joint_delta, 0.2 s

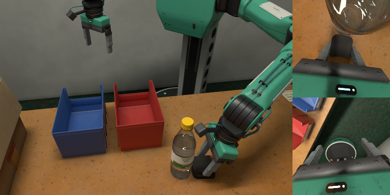R joints 97 30 -85 92 -84 98 -118, 615 -116 218, 0 0 -100, 0 -100 0, 110. L joints 87 50 -101 62 107 -64 -41, 746 434 38, 19 -24 -95, -76 -65 1, 56. Torso joints 532. Camera 1179 539 607, -63 -47 -61, -59 81 -1

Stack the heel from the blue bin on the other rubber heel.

L500501501501500500500478
